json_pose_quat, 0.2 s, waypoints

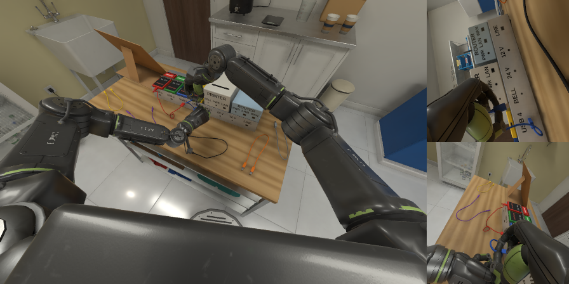R 548 152 199, -15 12 -98, 61 79 0, 0, tips 18 37 106, 20 49 107, 7 45 63, -10 43 56, -22 42 51. L 590 138 99, 91 25 -33, -33 92 -20, 2, tips 18 -34 106, 18 -57 108, 7 -44 66, -10 -40 59, -21 -39 54. Base. Head 7 57. Camera 95 10 604, 54 7 -84, 12 -99 0
{"right": {"position": [0.548, 0.152, 0.199], "rotation": [0.093, -0.320, -0.942, -0.032], "gripper": 0.000, "thumb": [0.018, 0.037, 0.106], "index": [0.020, 0.049, 0.107], "middle": [0.007, 0.045, 0.063], "ring": [-0.010, 0.043, 0.056], "little": [-0.022, 0.042, 0.051]}, "left": {"position": [0.590, 0.138, 0.099], "rotation": [0.577, -0.194, 0.793, 0.017], "gripper": 0.002, "thumb": [0.018, -0.034, 0.106], "index": [0.018, -0.057, 0.108], "middle": [0.007, -0.044, 0.066], "ring": [-0.010, -0.040, 0.059], "little": [-0.021, -0.039, 0.054]}, "base": [0.000, 0.000, 0.000], "head": [0.122, 0.991]}

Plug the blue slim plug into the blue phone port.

{"right": {"gripper": 0.011, "thumb": [0.017, 0.026, 0.108], "index": [0.017, 0.068, 0.108], "middle": [0.007, 0.044, 0.071], "ring": [-0.010, 0.040, 0.063], "little": [-0.021, 0.040, 0.058]}, "left": {"gripper": 0.001, "thumb": [0.018, -0.040, 0.103], "index": [0.019, -0.051, 0.104], "middle": [0.007, -0.044, 0.064], "ring": [-0.010, -0.040, 0.058], "little": [-0.021, -0.040, 0.052]}}
